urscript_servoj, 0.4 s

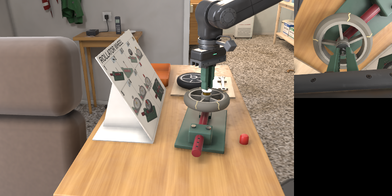R joints -6 44 66 0 69 -110, 649 0 130, 0 0 -100, 90 44 0, 12. Torso joints 427. Camera 952 790 457, -12 -91 -41, -99 15 -4
servoj([-0.1106, 0.7754, 1.1576, 0.0010, 1.2086, -1.9168])
rq_move(228)
set_torso([0.427])

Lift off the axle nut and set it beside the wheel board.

servoj([-0.1111, 0.7721, 1.1570, 0.0015, 1.2096, -1.9305])
rq_move(255)
